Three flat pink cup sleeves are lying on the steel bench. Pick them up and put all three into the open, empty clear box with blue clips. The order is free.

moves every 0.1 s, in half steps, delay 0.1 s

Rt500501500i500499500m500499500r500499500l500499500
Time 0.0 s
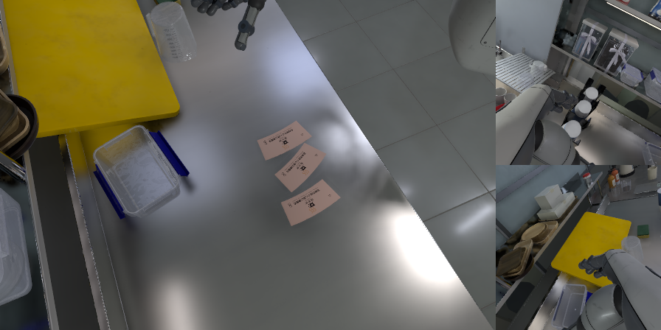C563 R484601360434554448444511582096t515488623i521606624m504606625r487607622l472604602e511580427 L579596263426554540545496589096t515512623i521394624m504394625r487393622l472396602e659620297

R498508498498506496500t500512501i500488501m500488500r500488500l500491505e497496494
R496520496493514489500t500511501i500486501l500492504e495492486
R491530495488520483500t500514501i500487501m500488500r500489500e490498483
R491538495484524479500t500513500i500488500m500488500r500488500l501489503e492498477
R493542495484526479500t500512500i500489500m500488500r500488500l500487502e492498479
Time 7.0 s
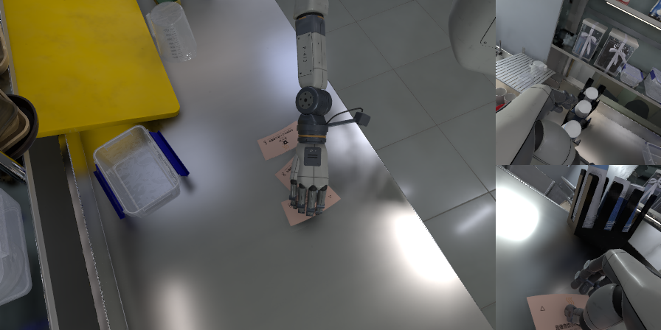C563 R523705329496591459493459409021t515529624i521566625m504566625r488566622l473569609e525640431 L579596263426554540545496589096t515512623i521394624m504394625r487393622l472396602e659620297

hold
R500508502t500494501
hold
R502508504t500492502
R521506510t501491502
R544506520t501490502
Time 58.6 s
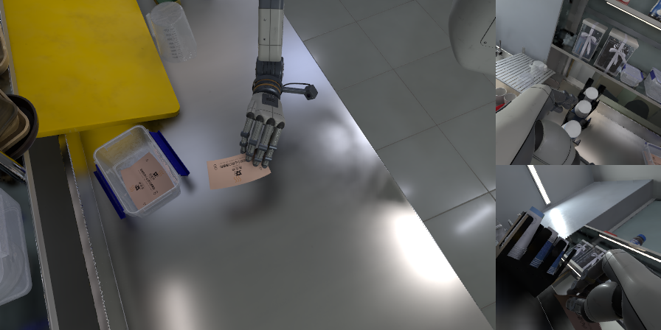C563 R492676342471549418523420444000t515538625i522551626m504550626r487547622l473549609e508614425 L579596263426554540545496589096t515512623i521394624m504394625r487393622l472396602e659620297

R399486473516510497500
R397486475518514494500
R399488477519520492500
R400490479519526490500
R412494484519528490500
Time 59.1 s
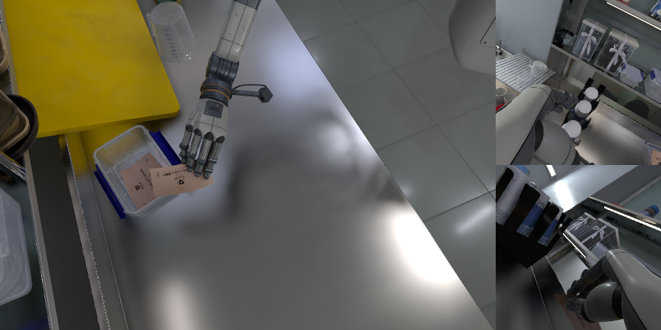C563 R464672335466563430513429430000t515538625i522551626m504550627r487547622l473549609e506613421 L579596263426554540545496589096t515512623i521394624m504394625r487393622l472396602e659620297

R423496489519530490500
R437498494519532490500
R447500497519532490500
R454500498517532490500
R458502500515534491500
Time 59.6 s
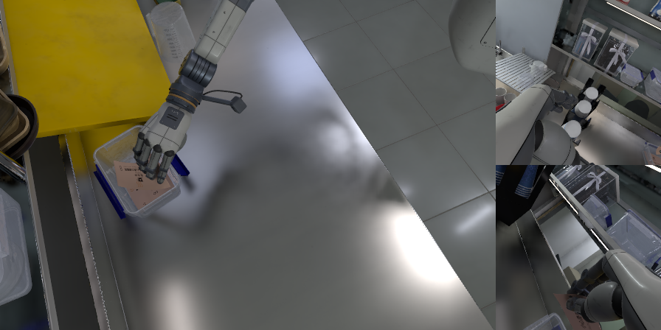C563 R443671333457577454485443419000t515538625i522551626m504550627r487547622l473549609e505614418 L579596263426554540545496589096t515512623i521394624m504394625r487393622l472396602e659620297

R466502501515532491500
R472502503515532491500
R476502506513532491500
R479506514513534491500
R479502514513536493500
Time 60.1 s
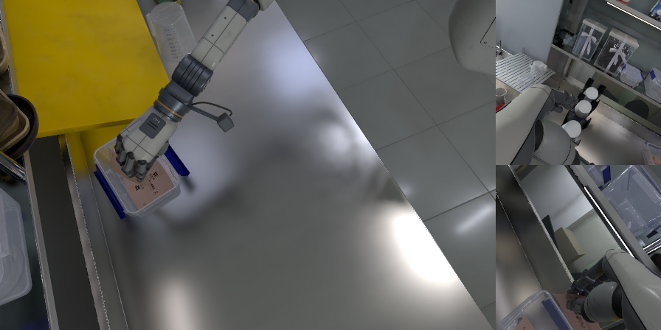C563 R434671335454586479455457422000t515538625i522552626m504550627r487547622l473549609e507624415 L579596263426554540545496589096t515512623i521394624m504394625r487393622l472396602e659620297

R483502512513534493500
R487502509512528495500
R491504507508520497500
R494502505504512498500
hold
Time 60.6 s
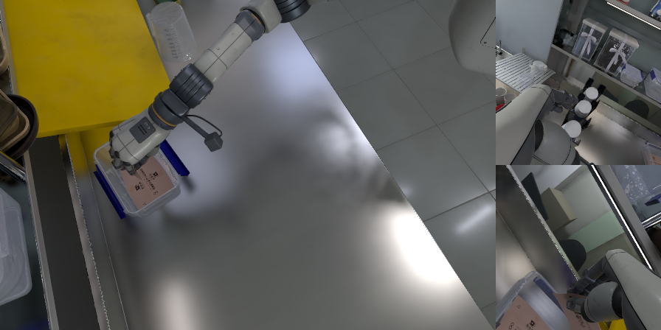C563 R430672339457590501432468434000t515538625i522552626m504550627r487547622l473549609e509632408 L579596263426554540545496589096t515512623i521394624m504394625r487393622l472396602e659620297

hold
hold
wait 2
R498524500
R498550500502500500500
R500566500
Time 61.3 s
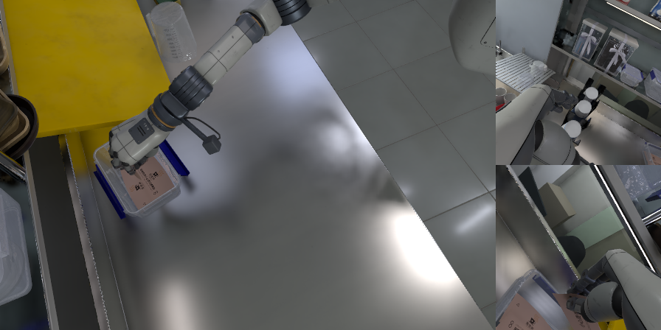C563 R429674339457590502431469435000t515538625i522552626m504550627r487547622l473549609e510633407 L579596263426554540545496589096t515512623i521394624m504394625r487393622l472396602e659620297

R500566500
R500562500
R500554500
R500542500
R502532500
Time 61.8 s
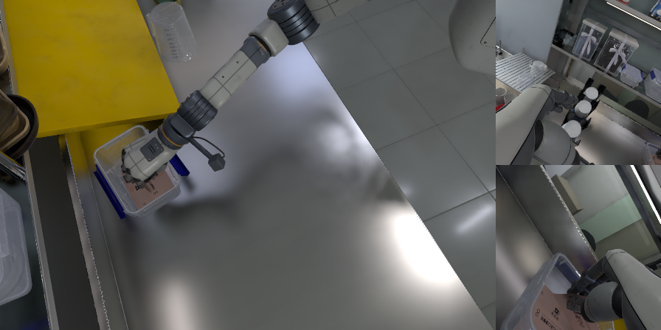C563 R429691340458591503430470435000t515538625i522552626m504550627r487547622l473549609e513640400 L579596263426554540545496589096t515512623i521394624m504394625r487393622l472396602e659620297

R500516500
R500506500
hold
hold
R500498500t501516494i499490496m500495497r500502500l499501500
R500496500t500506497i499499499m500503499r500509501l499507501
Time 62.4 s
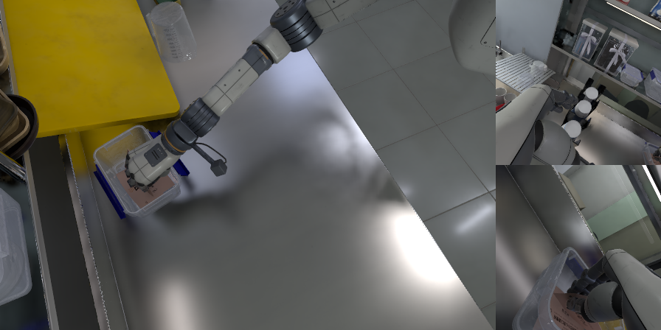C563 R429696339458591503431469435000t515538625i522552626m504550626r487547622l473549609e514641398 L579596263426554540545496589096t515512623i521394624m504394625r487393622l472396602e659620297

R500498500t500494499i499510500m500511499r500515500l499514501
R500504500t500489499i499512499m501511498r500518501l500514500
Rt500488500i500514499m501513499r500511499
Rt500493500i500507500m500508500r500505500l501507499
Rm500504501
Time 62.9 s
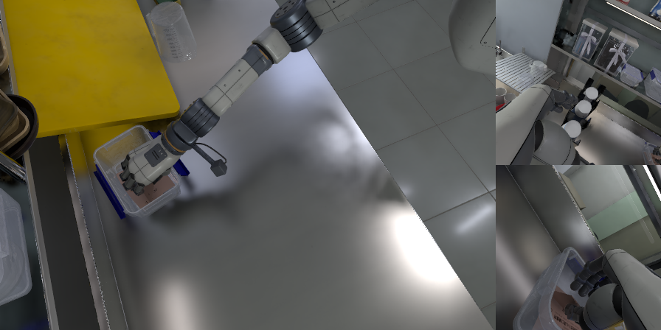C563 R429696339458591503430470435021t515528624i521565625m504564624r487566622l472565609e514641398 L579596263426554540545496589096t515512623i521394624m504394625r487393622l472396602e659620297

hold
hold
hold
R500470500t500494500i500506500m500506500r500506500l500506500
R502438502t500484500i500516500m500516500r501512500l500516500
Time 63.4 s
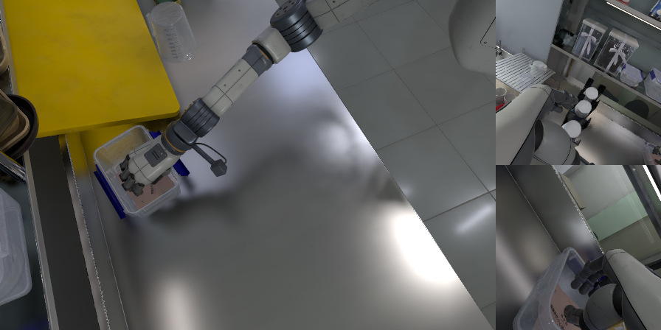C563 R429695339458591503430470435024t515527624i521566626m504566625r487566622l473568609e514641398 L579596263426554540545496589096t515512623i521394624m504394625r487393622l472396602e659620297

R513420509r501512500l500514500
R530418515r500510500
R550428521l500503500
R569442528
R579450533
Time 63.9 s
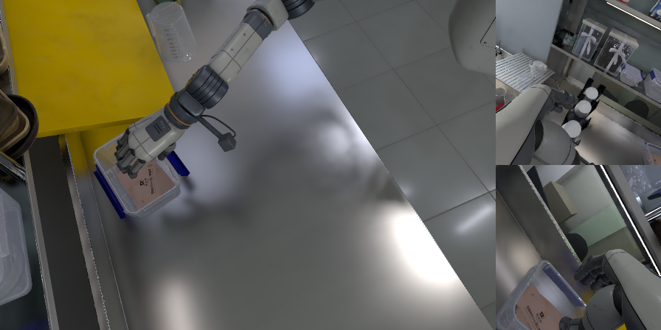C563 R438675343457590502431469435055t515512624i521582626m504582625r487581622l473584609e512634413 L579596263426553540545496589096t515512623i521394624m504394625r487393622l472396602e659620297

R582452535
R582454535
R577456533
R561464528
R546472522
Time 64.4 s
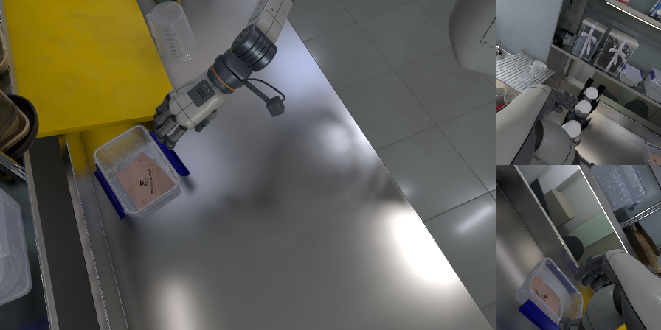C563 R459662352457590502431469435056t515511624i521582626m504582625r487582622l473585609e518632430 L579596263426553540545496589096t515512623i521394624m504394625r487393622l472396602e659620297

R523486512
R507496505
R500502502
hold
hold
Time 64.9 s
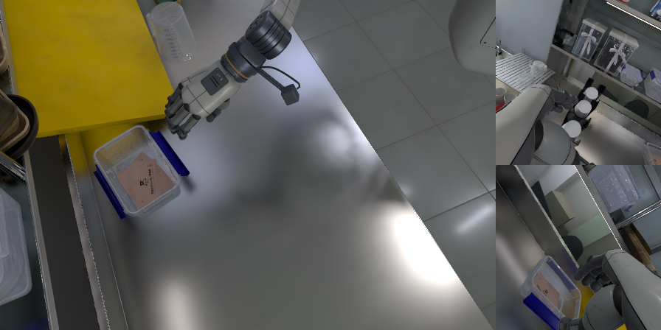C563 R464659354457590503431469435056t515511624i521582626m504582625r487582622l473585609e521633434 L579596263426554540545496589096t515512623i521394624m504394625r487393622l472396602e659620297

hold
hold
hold
hold
hold
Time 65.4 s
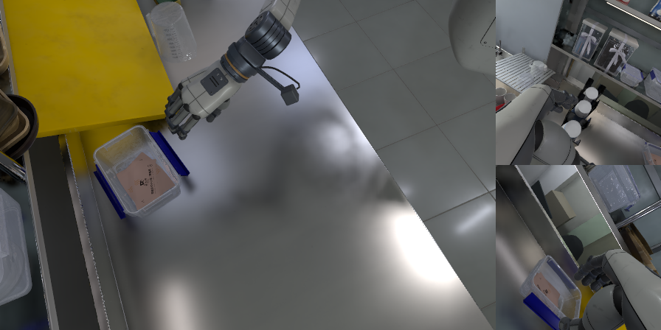C563 R464659354458590503431469435056t515511624i521582626m504582625r487582622l473585609e521633434 L579596263426554540545496589096t515512623i521394624m504394625r487393622l472396602e659620297

done
